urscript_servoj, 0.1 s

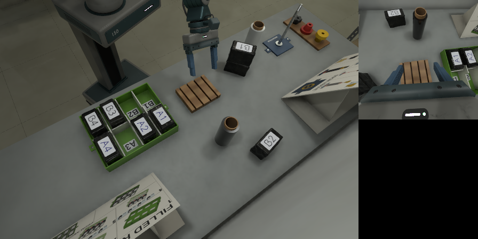R joints 19 34 33 126 79 -40 116, 568 -18 166, 49 -34 -80, -38 -91 15, 80. Torso joints 563. Camera 792 -460 741, -26 37 -89, 78 62 3
servoj([0.3401, 0.5898, 0.5744, 2.1909, 1.3782, -0.7036, 2.0238])
rq_move(69)
set_torso([0.563])

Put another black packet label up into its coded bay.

servoj([0.3295, 0.5890, 0.6308, 2.1617, 1.4235, -0.6419, 1.8800])
